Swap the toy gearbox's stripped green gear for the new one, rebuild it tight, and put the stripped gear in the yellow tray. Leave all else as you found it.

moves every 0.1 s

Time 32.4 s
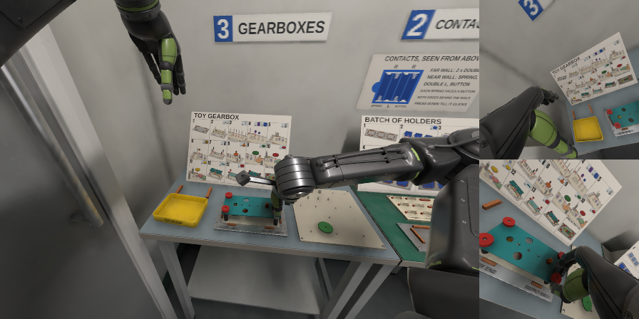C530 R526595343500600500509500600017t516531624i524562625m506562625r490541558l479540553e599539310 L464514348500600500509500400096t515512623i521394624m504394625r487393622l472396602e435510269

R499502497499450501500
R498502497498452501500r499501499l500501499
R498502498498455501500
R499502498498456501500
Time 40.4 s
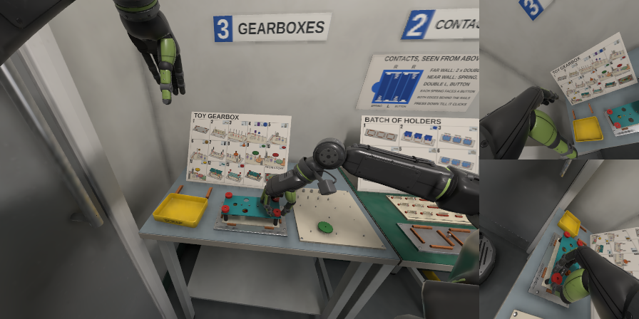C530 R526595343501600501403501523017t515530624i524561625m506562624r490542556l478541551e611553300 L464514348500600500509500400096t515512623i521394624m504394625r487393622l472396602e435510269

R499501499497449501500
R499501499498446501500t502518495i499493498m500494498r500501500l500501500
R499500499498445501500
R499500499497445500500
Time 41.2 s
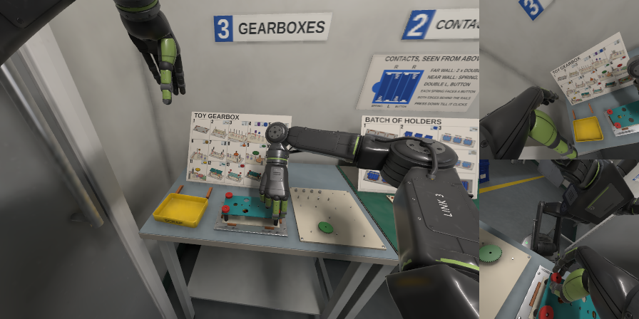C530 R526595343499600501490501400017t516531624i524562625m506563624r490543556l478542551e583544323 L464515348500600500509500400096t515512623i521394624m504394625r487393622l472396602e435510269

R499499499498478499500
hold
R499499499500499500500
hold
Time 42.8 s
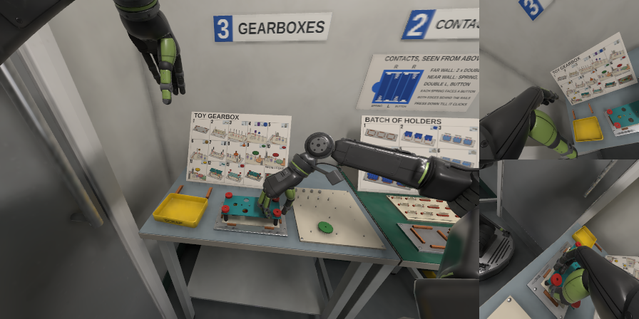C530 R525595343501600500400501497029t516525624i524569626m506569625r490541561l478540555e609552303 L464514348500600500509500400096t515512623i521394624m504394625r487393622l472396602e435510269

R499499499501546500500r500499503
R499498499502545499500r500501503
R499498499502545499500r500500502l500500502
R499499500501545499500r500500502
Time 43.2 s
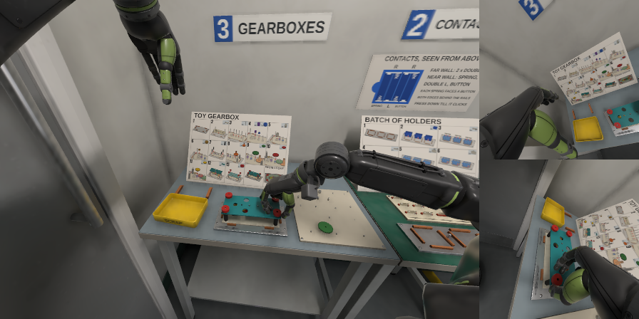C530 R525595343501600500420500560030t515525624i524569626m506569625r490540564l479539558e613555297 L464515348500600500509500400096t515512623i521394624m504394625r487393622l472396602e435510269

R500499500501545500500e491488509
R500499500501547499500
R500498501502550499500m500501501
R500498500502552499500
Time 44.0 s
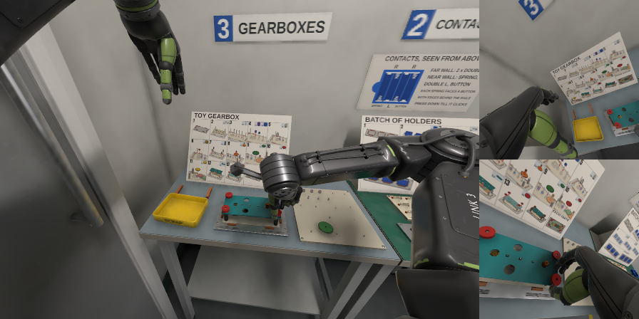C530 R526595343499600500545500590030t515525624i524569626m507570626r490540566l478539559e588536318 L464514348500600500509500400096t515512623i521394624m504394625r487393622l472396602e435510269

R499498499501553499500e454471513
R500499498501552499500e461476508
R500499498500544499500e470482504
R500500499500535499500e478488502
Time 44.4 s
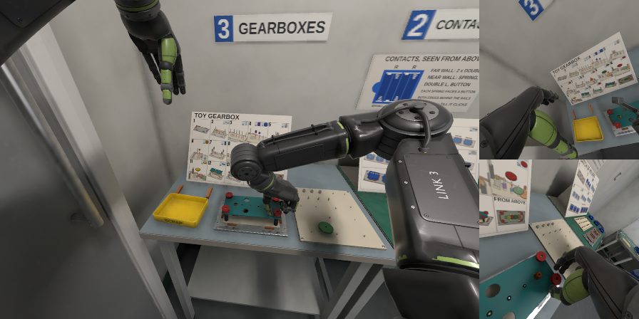C530 R526595343500600500595500533030t515525624i524569626m507570626r490540566l479539559e571526322 L464514348500600500509500400096t515512623i521394624m504394625r487393622l472396602e436510269

R500500499500530499500e484491501
R499499498500525500500e483483496
R499499498500514500500
R500498499e495493497
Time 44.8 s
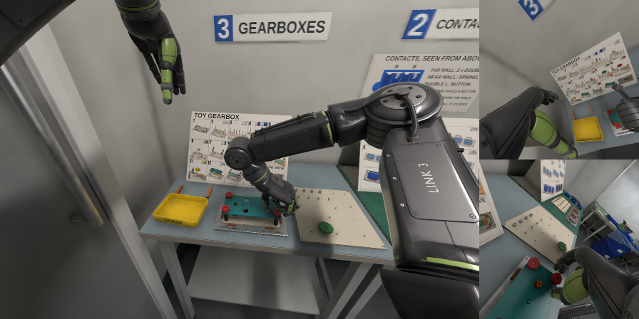C530 R525595343500600500600500491030t515525624i524569626m507570626r490540566l479539559e565520321 L464514348500600500509500400096t515512623i521394624m504394625r487393622l472396602e436510269

hold
hold
R499499499501499500500t500505500i500494500m500494500
hold
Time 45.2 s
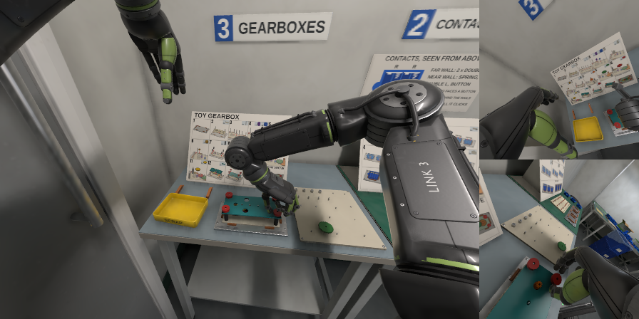C530 R526595343500600500600500491028t515526624i524568626m507569626r490540566l479539559e564519321 L464514348500600500509500400096t515512623i521394624m504394625r487393622l472396602e436510269

R499499498500498500500t500505500i500494500m500494500
R500499498500497500500t500502500i500498500m500498500
R500499499500494500500t500505499i499497499m500497499r500500499
R500499499500490500500t501509497i499496498m499495497r500500497l501500497
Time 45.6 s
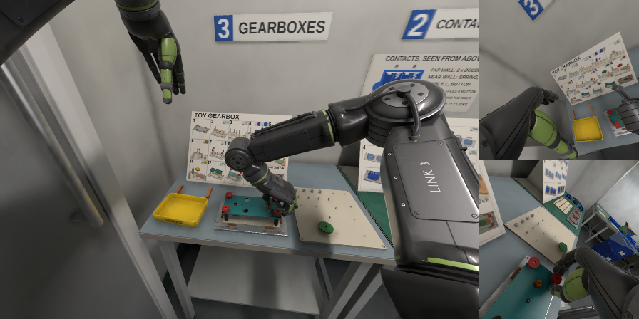C530 R526595343500600500600500496020t515529625i524563626m507564626r490540566l479539559e565519321 L464514348500600500509500400096t515512623i521394624m504394625r487393622l472396602e436510269

R500499499500479500500t501510497
R499499498499468500500t500511497i500496499m500495498r500500497
R499498498499457501500t499511497i500495499r500500497l501500498
R500499498499450501500t499511497i499494499r500500497l500500498e532501489
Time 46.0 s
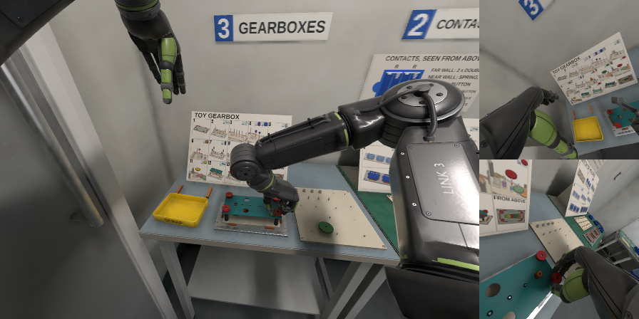C530 R526595343500600500591500541018t516530624i524562625m506564625r490540562l479539556e571519319 L464514348500600500509500400096t515512623i521394624m504394625r487393622l472396602e436510269

R500500498499447501500t499512497m500494498r500500497l500500498e543515489
R499500498499446500500t499514496i499493498m500493498r500500497l500500498e554535490
R499501498499445501500t499516495i499492497m500492497l500501498e560548484
R499501498498446501500m499491497r500501498l500501498e559554477
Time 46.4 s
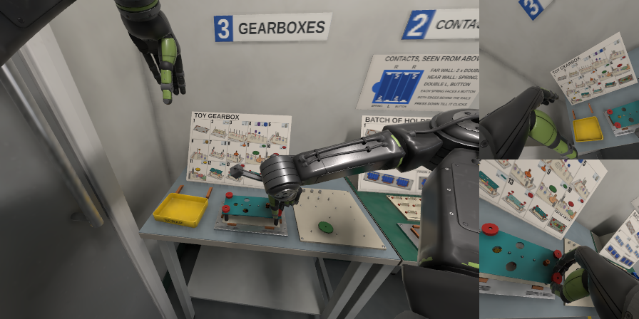C530 R525595343500600500532500595017t515531624i524562625m507564625r490540559l479540553e592532313 L464514348500600500509500400096t515512623i521394624m504394625r487393622l472396602e436510269

R499501497499448501500t501516495r500501498
R499502497499450501500l500501499
R499502498499452501500
R499502498498454501500r500501499l500501499
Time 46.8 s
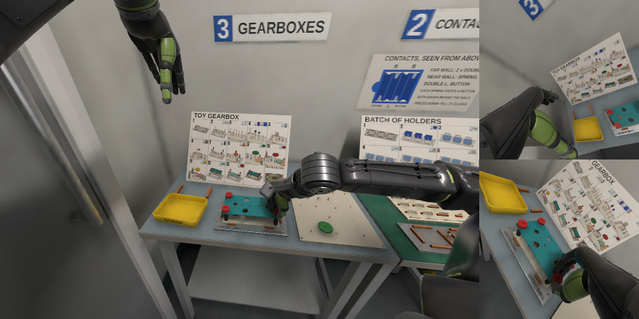C530 R525595342501600500466500594016t515531624i524561625m505563625r490540557l478541552e610550301 L464514348500600500509500400096t515512623i521394624m504394625r487393622l472396602e435510269

R499502498498455501500
R499502498498456501500
R499502499498456501500r499502499
R499502499497455501500
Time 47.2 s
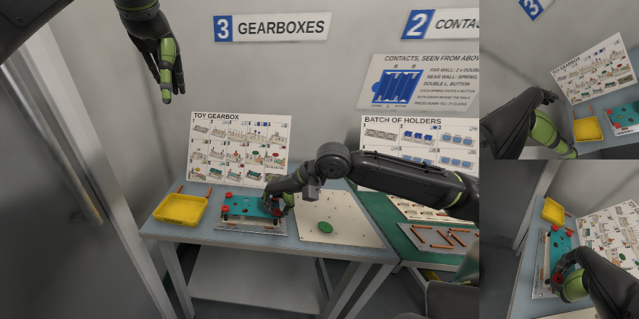C530 R526595343501600501411500546017t515530624i524561624m505562625r490542556l478542551e613554297 L464514348500600500509500400096t515512623i521394624m504394625r487393622l472396602e435510269

R499501499497455501500
R499501499497453501500
R499501499498449501500
R499500499498446501500t500518494m501494497
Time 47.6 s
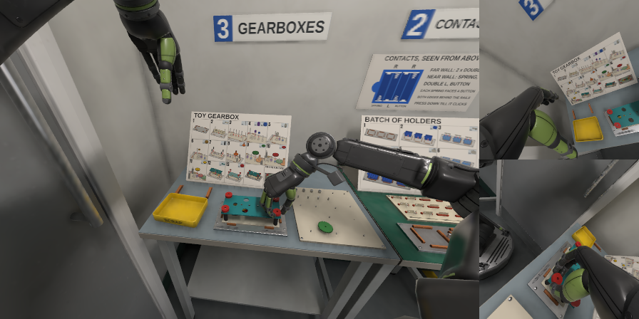C530 R526595343501600501401501487017t516530624i524561624m505562625r490543556l478542551e607550305 L464514348500600500509500400096t515512623i521394624m504394625r487393622l472396602e435510269

R499500500497445501500
R499500500497445500500
R499499500498445500500
R498499500498445500500e458488526
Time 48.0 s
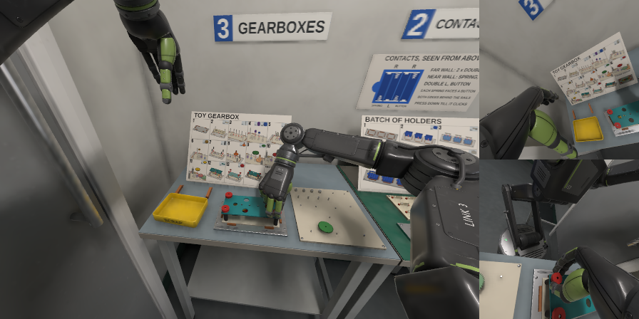C530 R526595343500600501451501413017t516531624i524562625m507563624r490543556l478542551e591546319 L464514348500600500509500400096t515512623i521394624m504394625r487393622l472396602e435510269

R498499500498445500500t498517495
R498498499498456500500
R498498499499477499500e484497507
hold
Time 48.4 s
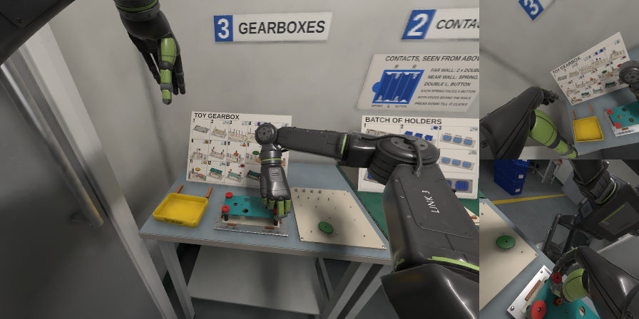C530 R526595343500600501510501401017t515531624i524562625m507564625r490543556l478542551e580543325 L464515348500600500510500400096t515512623i521394624m504394625r487393622l472396602e435510269

hold
hold
R498499498499507500500t500509498i499495499m500495499
R498499498500516500500t500501500i500499500m500499500
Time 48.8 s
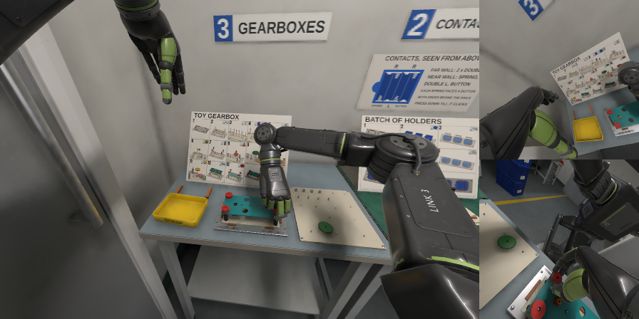C530 R526595343500600500507500400017t515531624i524562625m507564625r490543556l478542551e580543325 L464514348500600500509500400096t515512623i521394624m504394625r487393622l472396602e435510269

R498499498500532500500t500498500i500502500m500502500e519502491
R498499498501546500500t500496500i500504500m500504500
R498499498501552499500i500505500m500505500
R499499498500553499500t500498500i500503500m500502500e538507474
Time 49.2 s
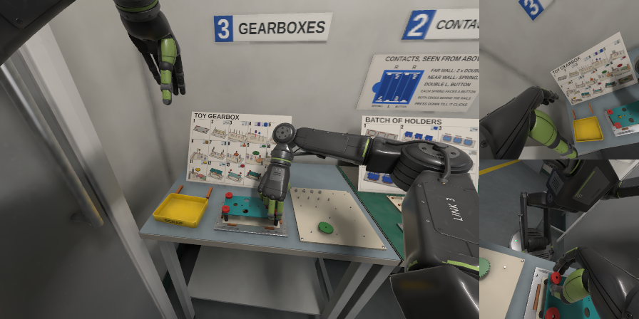C530 R526596343501600501449501414025t515527624i524566625m507568625r490543556l478542551e591545319 L464515348500600500509500400096t515512623i521394624m504394625r487393622l472396602e435510269

R499498498501554500500
R499498498501554500500
R499498497501553500500
R499499498501553500500
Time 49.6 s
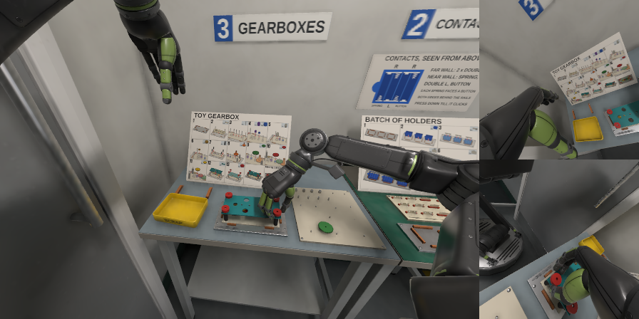C530 R526595343501600500406501467027t514526624i524568625m507568625r490543556l478542551e606550306 L464514348500600500509500400096t515512623i521394624m504394625r487393622l472396602e435510269

R498499499501550500500
R498499499501546500500
R499499499501545499500
R499499499501545499500
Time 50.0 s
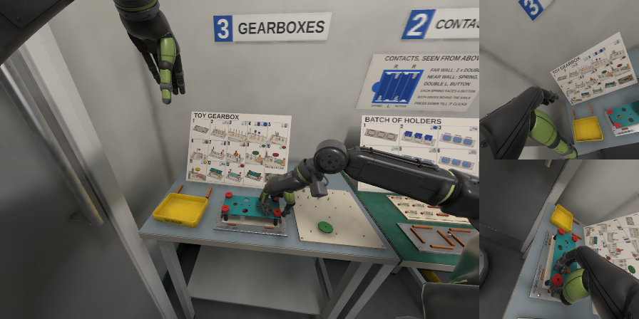C530 R525595343500600500408500538028t514525625i524568625m507568625r490543556l478542551e613555298 L464514348500600500509500400096t515512623i521394624m504394625r487393622l472396602e435510269

R499498500501545499500
R500498500502546500500e493488508
R501499500502547499500t501500500
R501498500501549499500m500501500r500499502l500499501
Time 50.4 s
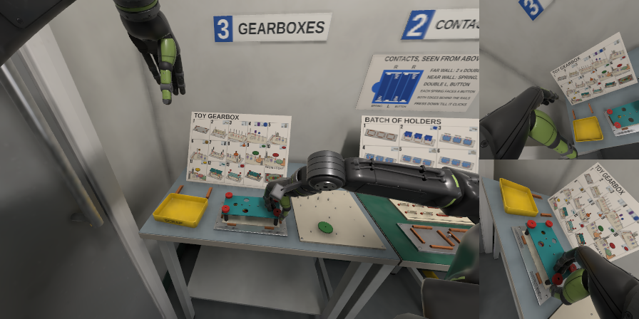C530 R525595343500600500460500591027t514526624i524568625m507568625r490543556l478542551e610550301 L464515348500600500509500400096t515512623i521394624m504394625r487393622l472396602e435510269

R500499500501552499500t500499500i500501500r500499504l500499504
R499498500502553499500t500499500l500499503
R499497500502553499500i499501500r500499506l501499505
R500498500501553499500e450475528
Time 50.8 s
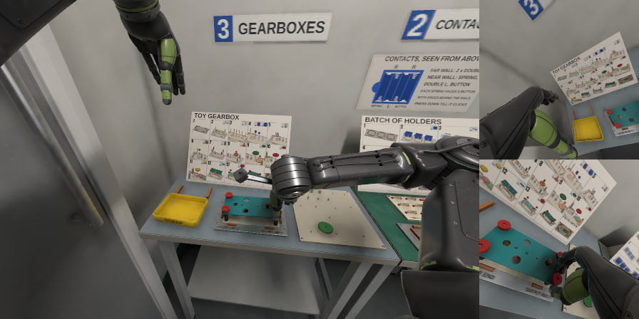C530 R525595343499600501535500594029t515525624i524568625m507569625r490541561l478540555e593539316 L464515348500600500509500400096t515512623i521394624m504394625r487393622l472396602e435510269

R500499499500553498500r500499505l500500503e450469520
R500498499500553498500l500500502e454470513
R500498498501553499500e461477508
R500499498501543499500r500500501e473486505
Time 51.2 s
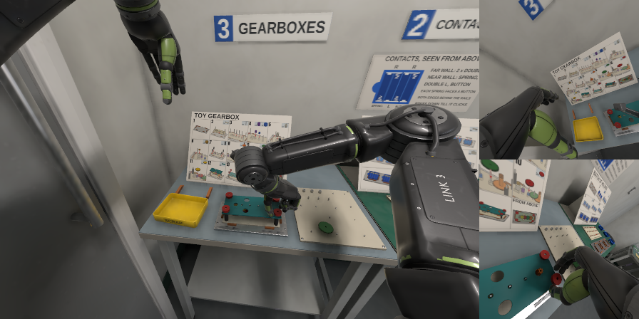C530 R526595343500600501592500540029t515525624i523569625m507569625r490540565l478540558e574528322 L464514348500600500509500400096t515512623i521394624m504394625r487393622l472396602e436510269

R500499499500532499500l501500501e480489502
R500499499500527500500
R499500498500524500500l501499501e484485497
R500500498500517500500e484480494
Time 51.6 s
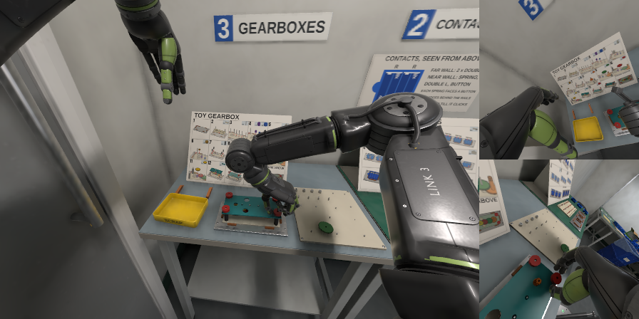C530 R525596342500600500600500498029t515525624i523569625m507569625r490540566l479539559e566523322 L464514348500600500509500400096t515512623i521394624m504394625r487393622l472396602e436510269

hold
hold
R500499499
Rt500503500i500498500m499498500
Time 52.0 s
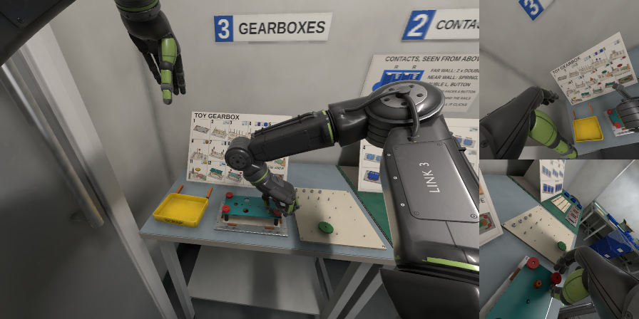C530 R526596343500600500600500491029t515525624i523569625m507569625r490540566l479539560e565520321 L464515348500600500509500400096t515512623i521394624m504394625r487393622l472396602e436510269

Rt500505500i500496500m499496500
Rt500505500i500496500m500496500
R499499499500499500500t500505500i500496500m500496500
R500499499500498500500t500501500i500501500m500501500
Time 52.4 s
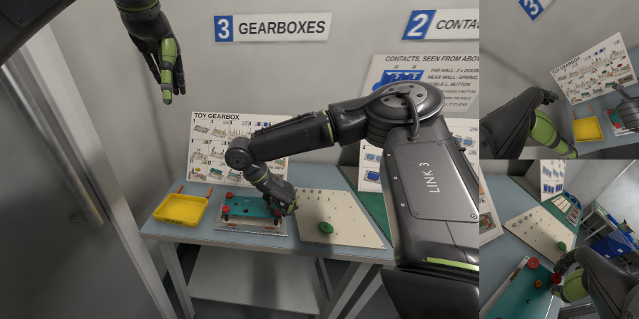C530 R526595343500600500600500491021t515529625i523565625m506565625r490540566l479539560e565520321 L464515348500600500509500400096t515512623i521394624m504394625r487393622l472396602e436510269

R500499499500495500500t501506498i500498499m500498499r500500499l500500499
R500499499500492500500t501513496i499495498m500495498r500500497l500500498
R500499499500483500500t502518494i499492498m500492497l501500497
R500499499499471500500r500500497e509496495
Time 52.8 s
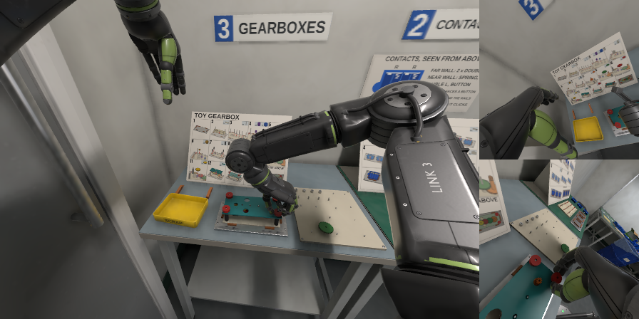C530 R526596343500600500600500507018t516531624i523563625m506564625r490540564l479539558e566520320 L464515348500600500509500400096t515512623i521394624m504394625r487393622l472396602e436510269

R500499498499459500500i499493498m500492497r500500497l501501497
R500499498499451501500t501516495r500500497
R500500499499447501500r500500497l500500498e542515490
R499500498499446501500t500516495r500500497l500500498e551530490
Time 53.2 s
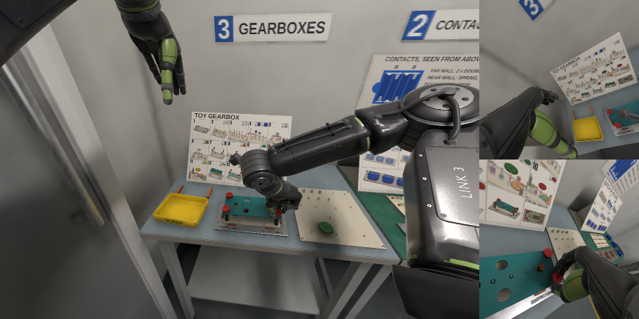C530 R526596343500600499571501570017t516531624i523563625m506563624r490540561l479540555e579521317 L464515348500600500509500400096t515512623i521394624m504394625r487393622l472396602e436510269

R499501498499446501500e556546487
R499501498499446501500r500501497l500501498e558552479
R499501498499447501500
R499502498499449501500
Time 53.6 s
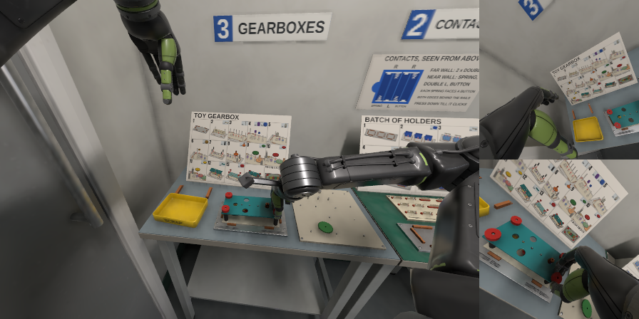C530 R526595343500600500499500600017t516531624i523563624m506563624r490541557l479540552e602541308 L464514348500600500509500400096t515512623i521394624m504394625r487393622l472396602e435510269

R499502498499451501500t499517495m499494498r500501499l500501499
R498502498498454501500
R498502498498455501500
R499502498498456501500t502517495m500493498r499501499l500501499
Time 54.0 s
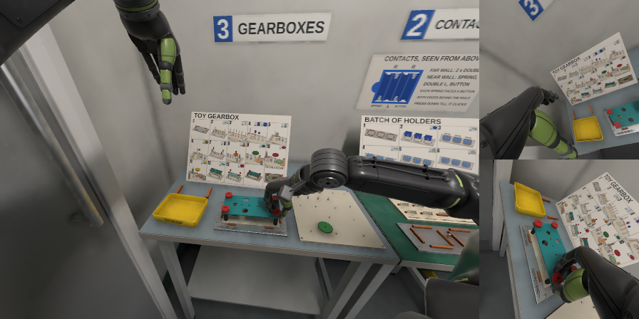C530 R526595343501600501434500575017t514531624i523562624m505564624r490542557l478541551e613553298 L464514348500600500509500400096t515512623i521394624m504394625r487393622l472396602e435510269

R499502499498456501500
R499502499497455501500
R499502498497455501500
R499502498498454501500
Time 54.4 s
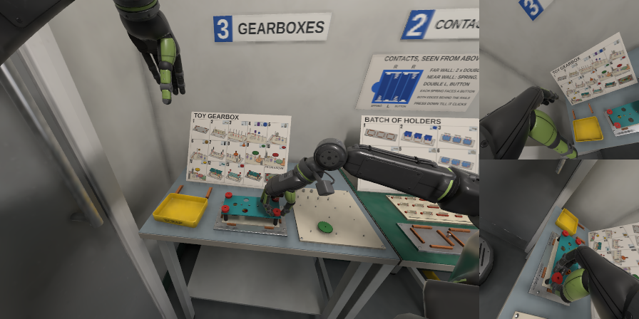C530 R526595343501600501402501519017t514531624i523562624m505563624r490542556l478542551e612553299 L464514348500600500509500400096t515512623i521394624m504394625r487393622l472396602e435510269

R499501499498450501500
R499500499497446501500
R499499499497445501500
R499499499497445501500
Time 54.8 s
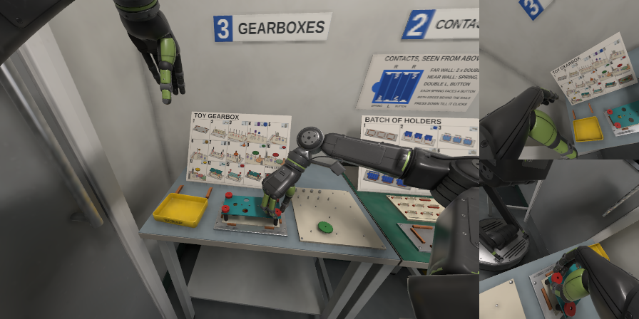C530 R526595343500600501417501445017t515531624i523562624m505563624r490542556l478542551e601548311 L464514348500600500509500400096t515512623i521394624m504394625r487393622l472396602e435510269

R498498499498445500500
R498498499498445500500e458491528
R498497499498446500500e459489523
R498497499498451499500
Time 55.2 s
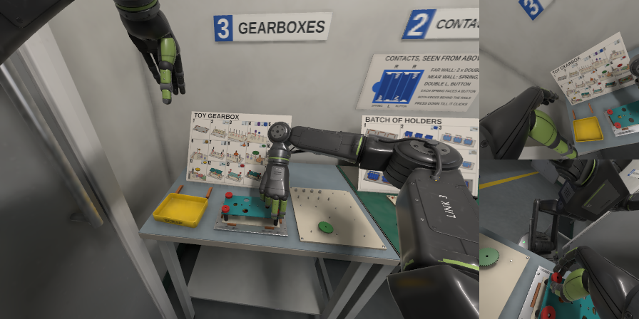C530 R526595343499600501484501401017t515532624i523563625m506564625r490542556l478542551e584544322 L464514348500600500509500400096t515512623i521394624m504394625r487393622l472396602e435510269

R498497499498470499500
hold
Rt500516494r500501500
hold
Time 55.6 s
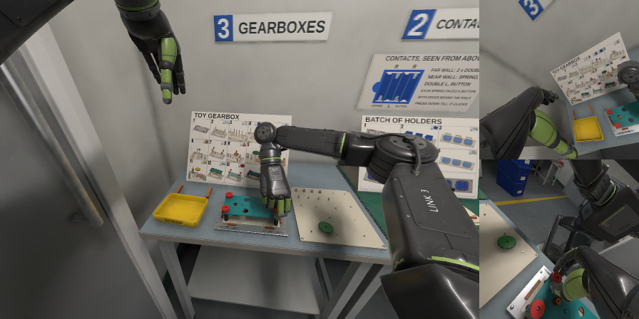C530 R526595343500600500510500401017t515532624i523563625m506564625r490542556l478542551e579543325 L464514348500600500509500400096t515512623i521394624m504394625r487393622l472396602e436510269

R499497498
R499493498
R499488499501502500500
R498487502501509500500e501493498
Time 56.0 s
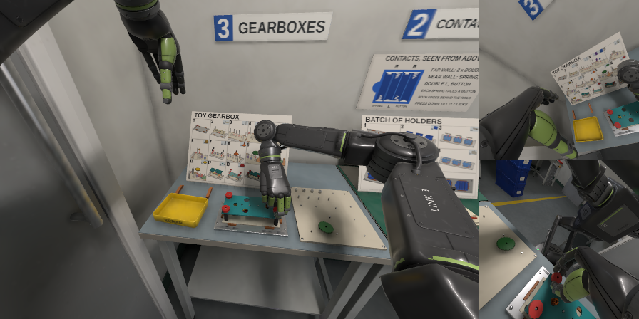C530 R526593343500600500510500400017t515532624i523563625m506564625r490543556l478542550e579542325 L464514348500600500509500400096t515512623i521394624m504394625r487393622l472396602e436510269

R496489504500516500500
R494491507500520500500
R492494510501524500500
R490496512501532499500m500492496
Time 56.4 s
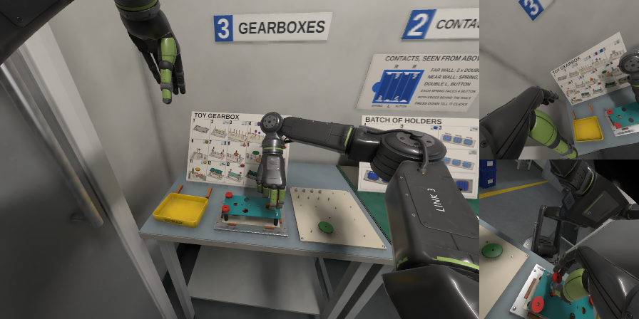C530 R523589346500600500480500402017t515532624i523563625m506564625r490543556l478542550e580541324 L464514348500600500509500400096t515512623i521394624m504394625r487393622l472396602e436510269

R489497513501540499500e513500493
R488498516501544500500e516499491
R486498518501546500500e516499491
R484499521501547500500e515500491
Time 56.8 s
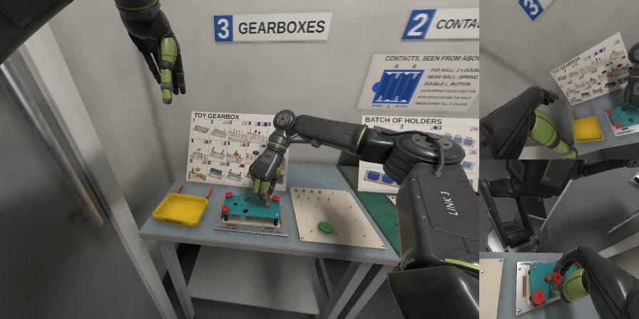C530 R518588354501600499425500434017t515532624i523563625m506564624r490543556l478542550e586541321 L464514347500600500509500400096t515512623i521394624m504394625r487393622l472396602e435510269

R483499522502547499500e513498491
R483500523502547499500e510495492
R483500523502547499500e507492493
R484501522502548499500e504489494
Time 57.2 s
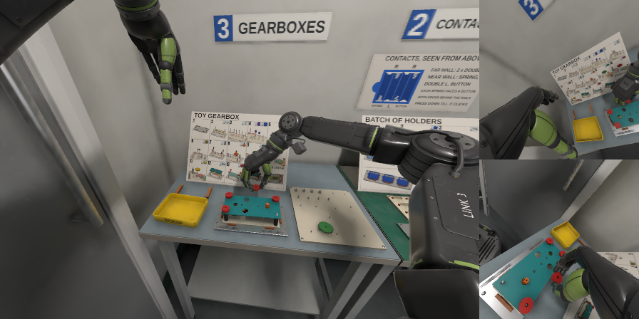C530 R512588363501600499400501490017t515532624i523563625m506564624r490543556l478542550e590539318 L464514348500600500509500400096t515512623i521394624m504394625r487393622l472396602e435510269

R485501521503547499500e499484495
R487502518503544500500e493480497
R489503515502541500500e487476498
R491505513502539499500e483480502
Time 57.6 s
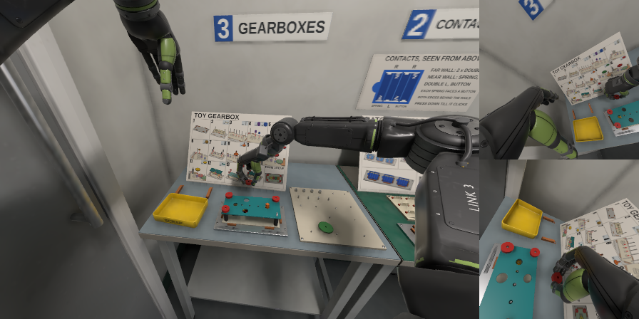C530 R506589373500600499421501561017t515532624i523563625m506564624r490543556l478542550e587530316 L464514348500600500509500400096t515512623i521394624m504394625r487393622l472396602e435510269

R492507511503537499500e482492507
R493510509503538499500e481503512
R494515508502541499500e477512517
R495518506502539499500e477517518
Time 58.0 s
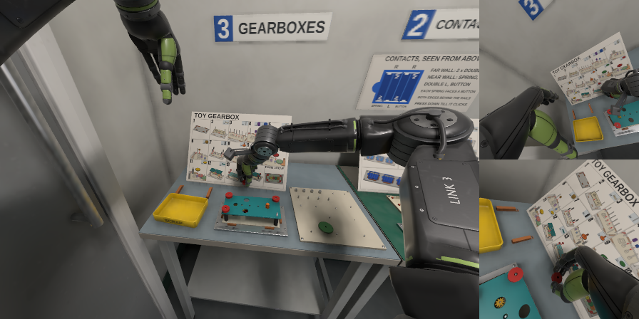C530 R503595378499600499467501594017t515532624i523563625m506564624r490543556l478542550e579530321 L464514348500600500509500400096t515512623i521394624m504394625r487393622l472396602e435510269

R497521503502528499500e480514514
R499522500501516499500e485511510
R500521498501507499500e494514507
R500518498e498517506
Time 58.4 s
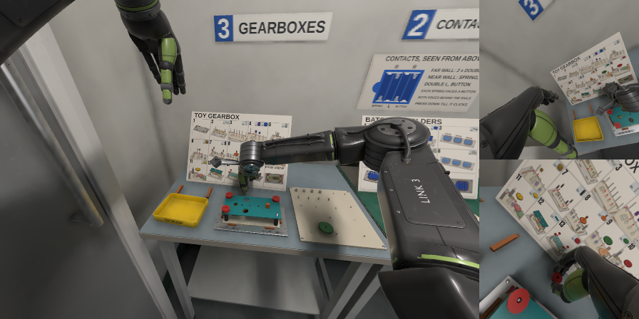C530 R502603379500600500495500600017t515532624i523563625m506564624r490543556l478542550e573536326 L464514348500600500509500400096t515512623i521394624m504394625r487393622l472396602e436510269

R500514499t501515495
R500508499
hold
hold
